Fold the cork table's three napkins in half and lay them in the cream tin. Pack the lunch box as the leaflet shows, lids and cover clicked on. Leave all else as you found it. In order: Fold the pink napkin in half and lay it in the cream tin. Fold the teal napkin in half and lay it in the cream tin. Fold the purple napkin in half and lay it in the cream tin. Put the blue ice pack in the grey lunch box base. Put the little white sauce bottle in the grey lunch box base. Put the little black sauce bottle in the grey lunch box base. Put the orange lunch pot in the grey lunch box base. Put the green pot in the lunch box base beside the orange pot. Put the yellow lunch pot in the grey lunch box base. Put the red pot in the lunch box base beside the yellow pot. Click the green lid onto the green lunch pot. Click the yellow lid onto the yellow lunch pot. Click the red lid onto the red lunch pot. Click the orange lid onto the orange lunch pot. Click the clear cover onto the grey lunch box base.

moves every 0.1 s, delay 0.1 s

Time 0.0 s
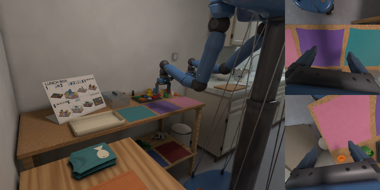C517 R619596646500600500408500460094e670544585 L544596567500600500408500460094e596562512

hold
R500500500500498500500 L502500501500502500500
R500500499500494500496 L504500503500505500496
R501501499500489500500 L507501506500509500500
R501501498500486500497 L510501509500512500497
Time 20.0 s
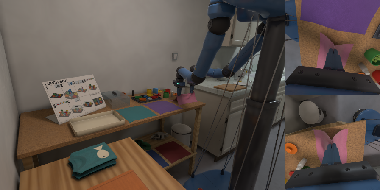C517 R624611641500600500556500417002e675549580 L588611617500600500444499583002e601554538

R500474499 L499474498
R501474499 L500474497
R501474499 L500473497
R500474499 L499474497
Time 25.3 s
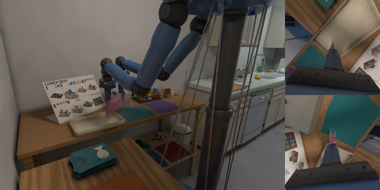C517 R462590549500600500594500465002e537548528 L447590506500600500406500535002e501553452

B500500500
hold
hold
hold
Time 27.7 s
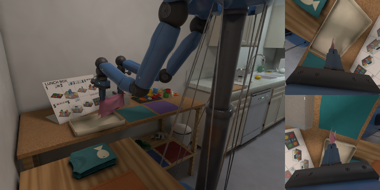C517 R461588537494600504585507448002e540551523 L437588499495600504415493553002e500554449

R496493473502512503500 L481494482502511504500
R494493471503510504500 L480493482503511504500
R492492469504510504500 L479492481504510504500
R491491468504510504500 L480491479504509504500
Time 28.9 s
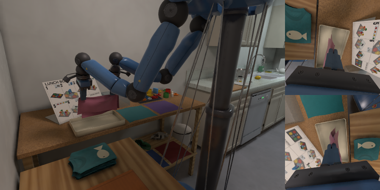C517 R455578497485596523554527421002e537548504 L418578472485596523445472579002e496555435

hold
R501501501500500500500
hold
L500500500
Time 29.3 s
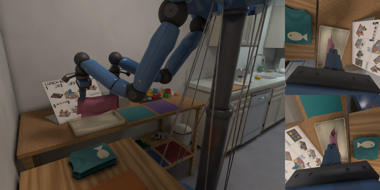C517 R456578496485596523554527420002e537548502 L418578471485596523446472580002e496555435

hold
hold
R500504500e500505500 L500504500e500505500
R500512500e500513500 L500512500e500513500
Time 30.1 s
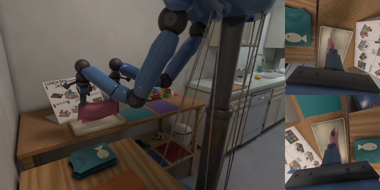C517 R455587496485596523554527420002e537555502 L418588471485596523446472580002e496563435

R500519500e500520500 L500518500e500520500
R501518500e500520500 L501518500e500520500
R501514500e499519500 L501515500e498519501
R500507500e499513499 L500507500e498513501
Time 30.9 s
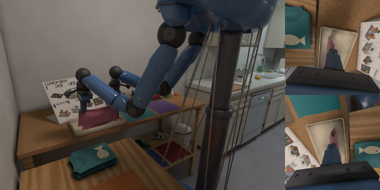C517 R455597496485596523554527420002e537567502 L418597471485596523446472580002e495575435

hold
hold
hold
hold
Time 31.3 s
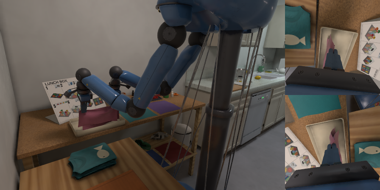C517 R455597496485596523554527420002e537567502 L418597471485596523446472580002e496575435

hold
hold
hold
hold
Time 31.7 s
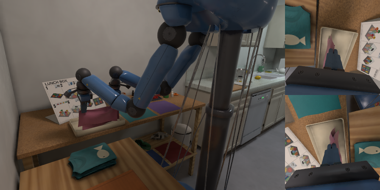C517 R455597496485596523554527420002e537567502 L418597471485596523446472580002e496575435

hold
hold
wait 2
R499503503 L499503503
R498507506 L497507506499500500500
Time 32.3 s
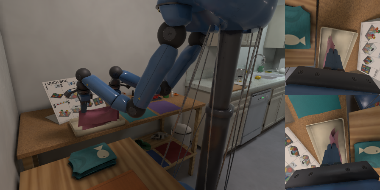C517 R455597496485596523554527420002e537567502 L418597471485596523446472580002e496575435

R496510508499500500500 L496510508499500499500
R495512510498500499500 L495512510499500499500
R494513511 L494513511499500500500
R494514511499500500500 L494513511498500500500
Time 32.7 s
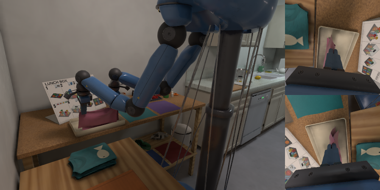C517 R454601500486597522554526420002e537567504 L416602474486597522446474580002e494574436

R494514510498500499500 L494513510498500499500
R495513510497500499500 L494513510498500499500
R494513510497500499500 L494513510498500499500
R494514509498500498500 L494513510497500498500
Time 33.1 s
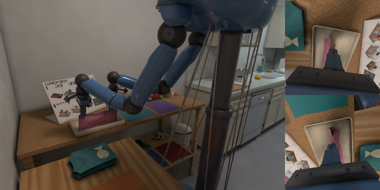C517 R451607504487597519554523419002e535567507 L413608479487597519446477581002e492573439

R494513510498500498500 L494513510497500498500
R494513510497500499500 L494513509498500499500
R493513510497500499500 L494513509498500499500
R493513510497500498500 L494513510497500498500
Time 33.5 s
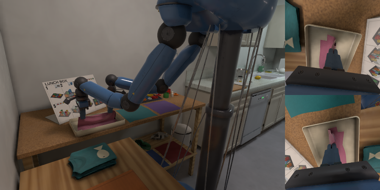C517 R448614509490598515555518418002e533565509 L410614483490598515445482582002e488570442

R494512510497500498500 L493513510497500498500
R494512510497500498500 L493512510497500498500
R493513510497500498500 L494512510497500499500
R493512511498500499500 L494513510497500499500
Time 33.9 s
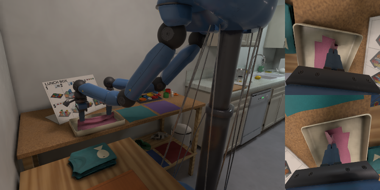C517 R445620513493599510556512418002e529562512 L407620488494599510444488582002e483566446

R494512510497500499500 L493512511497500498500
R493511511497500498500 L492511511498500498500
R492510512497500498500 L492510511498500499500
R492509511 L493509511497500499500
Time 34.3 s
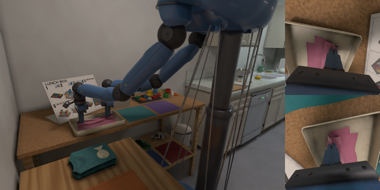C517 R442625518496600506556507417002e524558515 L404626493496600506444493583002e477559452

R494506509499500499500 L494506510498500499500
R496503507499500499500 L496503507499500499500
L498501503
R500501501
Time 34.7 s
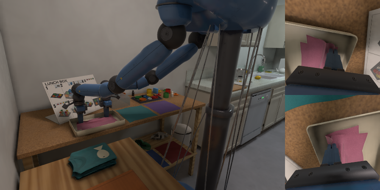C517 R439628522498600503556504417002e518552518 L401629497498600503444496583002e470551457

hold
hold
R499500502 L499499502
R498500504 L498499504
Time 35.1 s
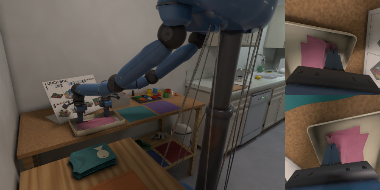C517 R439629522498600503556504417002e518552518 L401629497498600503444496583002e470550457

R497499507 L497499505501500501500
R496498508501500501500 L497499506
R497498507 L497499505
R498499505 L498498503
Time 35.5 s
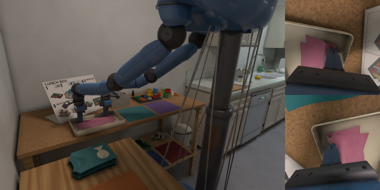C517 R437628525497600504556505417002e517550519 L400628499497600504444495583002e469548458

L499499502
hold
hold
hold
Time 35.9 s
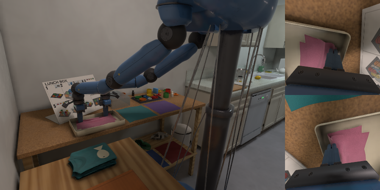C517 R437628526497600504556505417002e516550519 L399628500497600504444495583002e467546459

R501500500500500500507 L500499499500500500510
R501500500500500500514 L501499499500500500514
R501500499 L501499499
R501499498500500500517 L501499498500500500517
R501498498 L501498498
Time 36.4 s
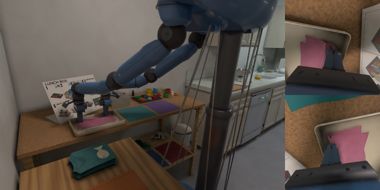C517 R437628526497600504556505417008e516550519 L400628500497600504444495583011e468547459

R500497499 L501497499
R501495499 L501495500
R501492500 L500493500
R500488500 L501489500
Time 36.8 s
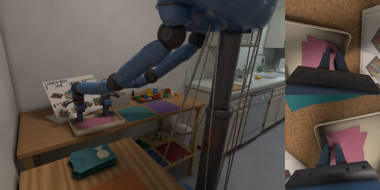C517 R437626525497600504556505417019e517551519 L400626499497600504444495583019e469549458

R501484499500500500509 L501483499500500500509
R502479497 L502479497
R504476495500500500523 L503476495500500500523
R506475491 L506475490
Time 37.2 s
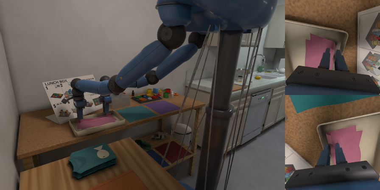C517 R438619525497600504556505417027e519553519 L400620499497600504444495583023e471552457

R509476487500500500506 L508475487500500500510
R509480486 L510481487
R508487488 L509487488
R504494493 L505494493
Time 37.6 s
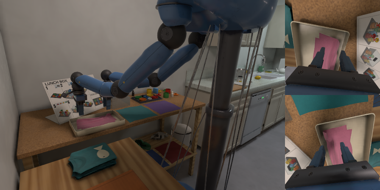C517 R441609520496600504556505417048e523557517 L403609494497600505444494583047e475558453

R502499498
hold
hold
R503502497500500499495 L502502497500500500495
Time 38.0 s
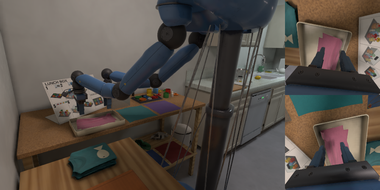C517 R442608518497600504556505417048e524558516 L405608492497600504444495583047e476559452

R507504493500500499486 L505504493500500500486
R510508490 L508507489499500499500
R512510488499500500479 L509510488499500499477
R512511488498500499500 L509512488499500499500
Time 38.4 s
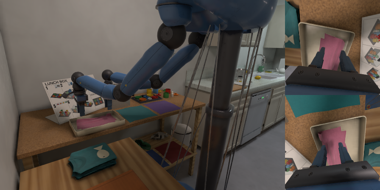C517 R445610516498600504556505417034e526560515 L407610489498600504444496583047e478561451

R511512489498500499491 L509513489498500499479
R510513490 L507513490
R509514491499500499493 L507513491499500500493
R508515492 L506514491499500499500
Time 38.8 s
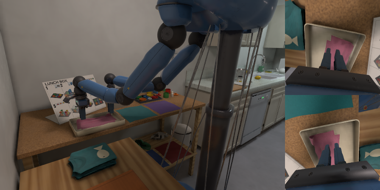C517 R450615511498600502556502417016e530564513 L410616485499600502444498583015e482565448

R508515492499500499500 L506515492499500499500
R507515492 L505515493
R506516494499500500493 L505516493499500500494
R505517496 L503517495
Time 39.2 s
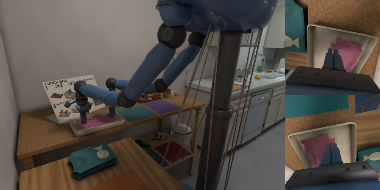C517 R453622507500600501556500417007e533565512 L413622481500600501444500583006e485567446

R503517497 L502517498
R502514499 L501514499
R501509500 L500510499
R500504500 L500505500
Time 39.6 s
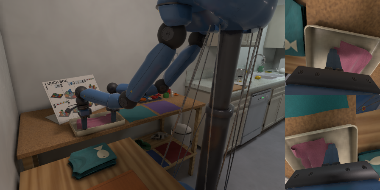C517 R455629506500600500556500417000e534566512 L414629480500600500444500583000e486568445

hold
hold
hold
R501501501
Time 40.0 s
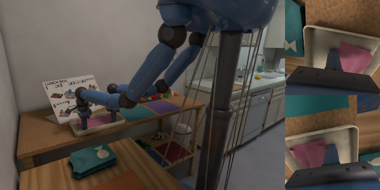C517 R455630506500600500556500417000e534566512 L414630480500600500444500583000e486568445

R502501503
R503501505
R504501506
R504501507
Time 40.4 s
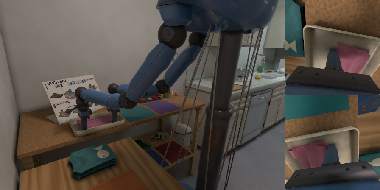C517 R456630507500600500556500417000e535567512 L414630480500600500444500583000e486568445

R504501507
R503501506
R502501504
hold
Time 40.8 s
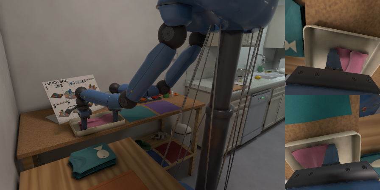C517 R457630509500600500556500417000e537568513 L414630480500600500444500583000e486568445

hold
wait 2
R499499501 L501498499
R499496501 L501492499
R500492501 L500485499
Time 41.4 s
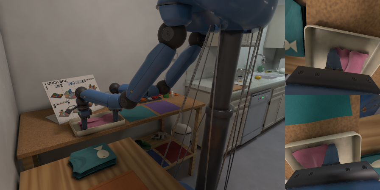C517 R457630510500600500556500417000e537569513 L414629479500600500444500583000e486568445

R500488500501500500515 L501480499500500500515
R500485500501500501500 L502479500501500500500
R499483500501500501528 L501481502502500501528
R498482501502500501500 L501482504
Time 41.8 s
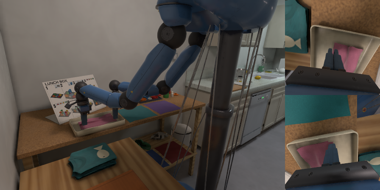C517 R457624510499600501556501417000e537569513 L414621479499600501444499583013e486568444

R496480502502500501540 L501482506501500501521
R496478503501500501531 L500482508502500501500
R495477503501500501522 L500484508502500501506
R496481502 L501488507
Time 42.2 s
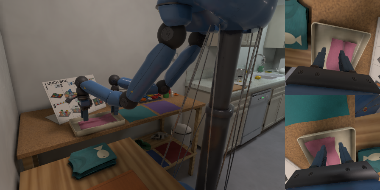C517 R456615511497600503556504417046e536568513 L414613482498600504444496583047e487568445

R498486501501500500500 L501492505
R499493501
L500499501
R500500500
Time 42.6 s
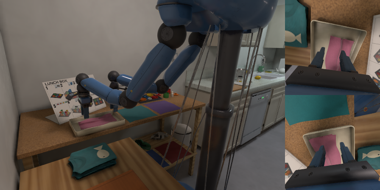C517 R454610512497600504556505417047e535567513 L415610484497600504444495583047e486568446

hold
R501500501 L502500501
R507500506 L508500507
R514500513501500501504 L516500514501500500503
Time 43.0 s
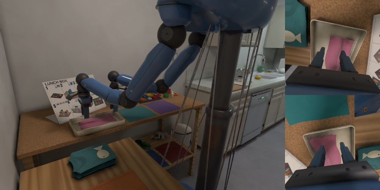C517 R455610512497600504556505417047e535567513 L415610485497600504444495583047e486568446

R521500521 L524500522
R527501526501500501506 L529500528500500500505
R529501528 L531500530
R529502528501500500508 L532502530
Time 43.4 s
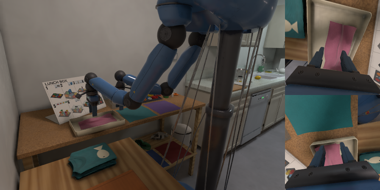C517 R465611522495600506556507417047e543572516 L426610495497600505444495583052e491570449

R529503527502500500500 L531502530
R528503527502500501510 L530503529500500500505
R528502527 L530503528
R529503527501500500500 L531503528
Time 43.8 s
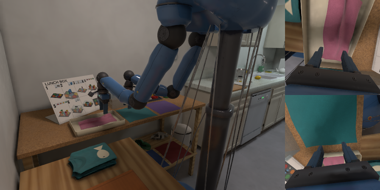C517 R477612534494600507556509417057e555577519 L439612509497600504444495583057e498571453

R529504527 L531503529
R530505527500500499500 L531503529500500499500
R531506528499500498500 L532505531499500499500
R532508528498500498500 L533508531498500499500
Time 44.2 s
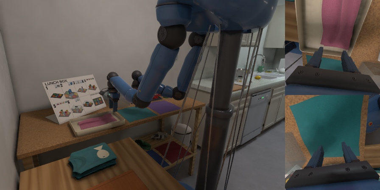C517 R491614547495600507556509418057e565580521 L453613522497600504444495583057e503571457

R532511528497500498500 L533510529498500498500
R530514526497500498500 L531512527
R525517522497500498500 L526516523499500499500
R521521517498500498500 L521521517
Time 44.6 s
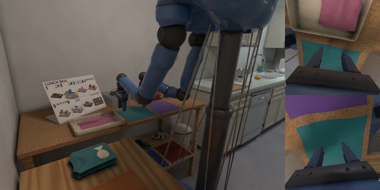C517 R504619559497600502556503417057e573582522 L467619535499600501444499583057e507569464

R514521511499500498500 L514521511500500499500
R508519506 L508519506
R503515502 L503515502
R501511500500500500500 L501512500
